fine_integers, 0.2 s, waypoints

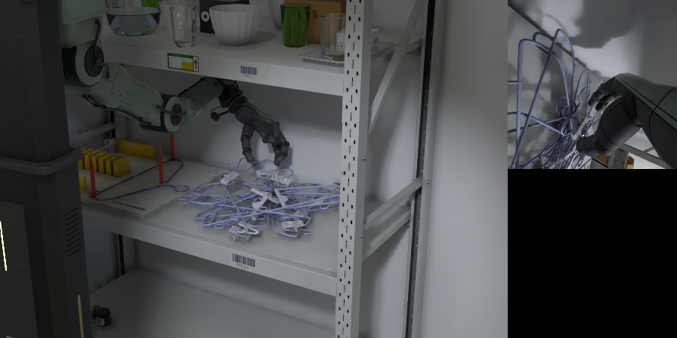R 726 -151 121, -60 -41 -69, 68 -71 -18, 69, tips 19 12 149, 30 100 150, 8 100 150, -13 49 80. Base. Camera -1274 -1101 901, 84 41 -35, 44 -90 -1
72602,-15138,12131,25271,11327,-11639,6863,1937,1204,14889,3031,9964,15038,797,9992,14990,-1333,4850,7988,0,0,0

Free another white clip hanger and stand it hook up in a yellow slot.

72068,-15512,11460,25251,11279,-11611,6843,1951,1215,14842,3038,10008,15042,845,10010,14992,-1332,4849,7998,10,1,0
